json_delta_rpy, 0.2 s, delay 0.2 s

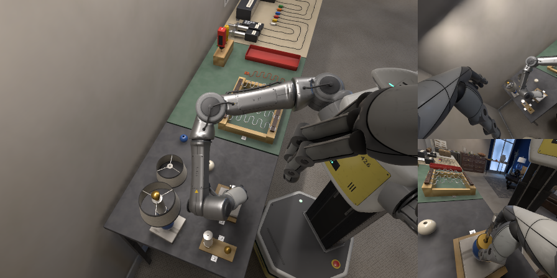R 449 -138 857, 5 -36 -93, -99 -14 0, 24, tips 14 21 134, 16 74 135, 7 48 67, -11 46 60. L 484 204 1665, 0 1 -100, -70 71 0, 104, tips 9 10 133, 25 -112 135, 6 -113 135, -11 -113 131. Base. Camera 666 278 1915, -17 -55 -82, -95 32 -1

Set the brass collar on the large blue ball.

{"right": {"position": {"x": 0.5, "y": -0.4, "z": -0.4}, "rotation": {"roll": 0.0, "pitch": 0.0, "yaw": -0.5}, "grip": 0.26, "thumb": {"thumb_x": -0.1, "thumb_y": -0.9, "thumb_z": -0.1}, "index": {"index_x": 0.0, "index_y": 0.9, "index_z": 0.0}}}
